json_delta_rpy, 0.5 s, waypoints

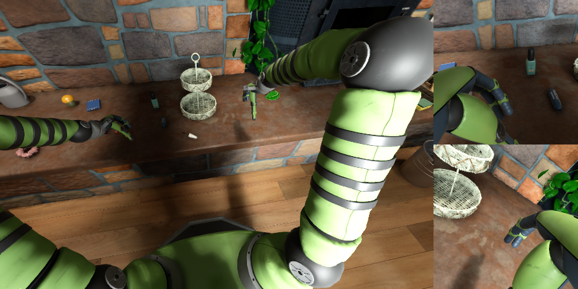R 665 -277 204, 0 0 -100, 100 0 0, 118, tips 15 -28 141, 23 110 144, 6 110 144. L 673 303 133, 20 -40 -89, -96 -27 -10, 60, tips 15 0 145, 23 -75 144, 6 -75 144. Camera 47 -12 762, 61 -10 -79, -17 -99 0

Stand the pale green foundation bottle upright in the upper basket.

{"right": {"position": {"x": -0.1, "y": -0.2, "z": -0.1}}, "left": {"position": {"x": 207.9, "y": -28.6, "z": -20.9}, "rotation": {"roll": -31.7, "pitch": -6.4, "yaw": 19.5}, "grip": 0.46, "thumb": {"thumb_x": 0.1, "thumb_y": -5.0, "thumb_z": 0.3}, "index": {"index_x": 0.0, "index_y": 0.5, "index_z": -0.1}, "middle": {"middle_x": 0.5, "middle_y": -0.3, "middle_z": -0.1}}}
